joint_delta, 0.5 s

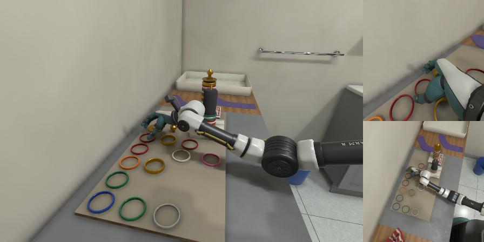R joints 67 20 50 5 -45 65, 803 -462 54, 68 30 -67, 47 -88 9, 74, tips 15 3 124, 24 91 126, 6 91 125, -10 40 66, -21 39 60. Torso joints 177. Base. Camera 577 180 438, 11 -88 -45, -99 -14 2

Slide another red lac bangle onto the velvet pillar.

R488500491500520503501t500499500i500500500m500500500r499500500l501500500 B500500500
